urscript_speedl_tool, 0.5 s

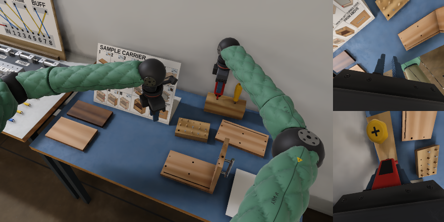R 248 777 806, 0 100 0, -30 0 -95, 42. L -45 698 570, 0 100 0, 39 0 -92, 20. Base. Camera 931, 0 76 65, 100 0 0

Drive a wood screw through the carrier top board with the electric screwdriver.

speedl(in_tool([-0.002, -0.001, -0.088, 0.00, 0.00, 0.00]), a=5) # right
rq_move(181) # right
speedl(in_tool([0.042, 0.050, -0.012, 0.00, 0.00, -0.20]), a=5) # left
rq_move(186) # left
set_base([0.000, 0.000, 0.000])
